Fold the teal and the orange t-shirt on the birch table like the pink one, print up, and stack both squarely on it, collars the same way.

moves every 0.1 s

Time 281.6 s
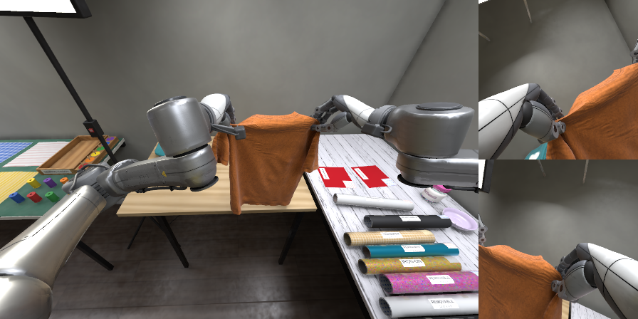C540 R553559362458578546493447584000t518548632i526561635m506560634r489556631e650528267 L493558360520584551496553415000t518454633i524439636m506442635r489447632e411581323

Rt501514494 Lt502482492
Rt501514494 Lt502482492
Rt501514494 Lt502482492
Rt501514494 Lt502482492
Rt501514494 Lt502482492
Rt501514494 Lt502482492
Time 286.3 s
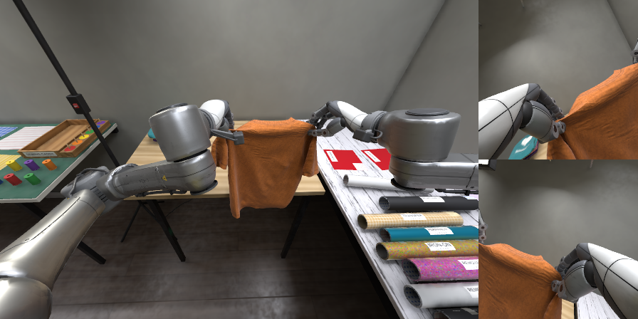C540 R552564362461581544492449586000t518548632i526561635m506560634r489556631e649530271 L491564360519585549496551414000t518454633i524439636m506442635r489447632e409585321

R493520501497502497500t501514494 L493521501497500501500t502482492
R493521501497502496500t501514494 L492522501496500501500t502482492
R492522502497502496500t501514494 L492523501496499501500t502482492e489511490
R492523503496502496500t501514494 L492524502496499501500t502482492
R492526505496502496500t501514494 L492526504496499501500t502482492
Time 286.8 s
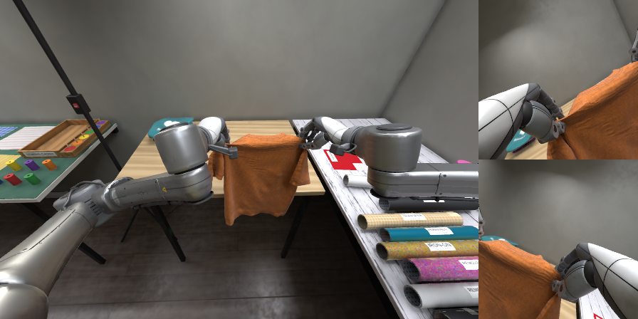C540 R549577364468586540492455589000t518548632i526561635m506560634r489556631e646537281 L488577361516589543496545411000t518455633i524440636m506442635r489447632e404592315

R491527508496501496500t501514494 L491527508496500501500t502482492
R491528513496500496500t501514494e488514525 L490529513495500502500t502482492
R490528519495500497500t501514494e485514527 L490529518495499502500t502482492
R491527523495501497500t501514494e486514527 L491528523496499501500t502482492
R492526526496501496500t501514494e484514527 L491527526496500501500t502482492
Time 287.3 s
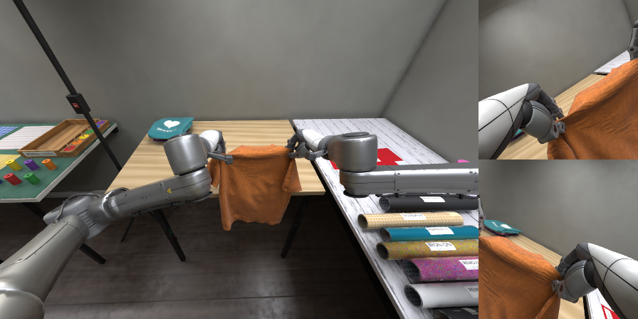C540 R544593372474591532490464593000t518548632i526561635m506560634r489556631e640545295 L483593369513593535496536407000t518455633i524440636m506442635r489447632e399597309

R493524527496501496500t501514494e483512525 L492524527496500501500t502482492e495500497
R495521527496501497500t501514494e485510523 L494521528496499501500t502482492
R497517526498500497500t501514494e485507519 L496517527497499501500t502482492
R497515525499500498500t501514494 L498517526498500501500t502482492
R498513526499500499500t501514494 L498514526t502482492
